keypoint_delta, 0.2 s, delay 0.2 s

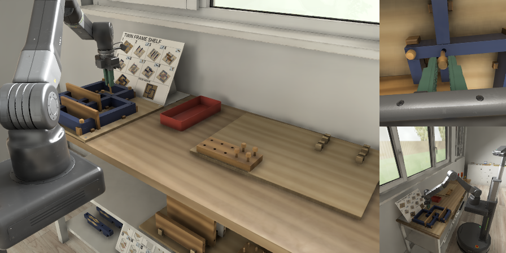R -354 494 1427, 0 100 0, 77 0 -64, 15. Base. Camera 609, 0 44 90, 100 0 0

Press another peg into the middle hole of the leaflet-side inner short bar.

R502500499512500490488500509 B500500500
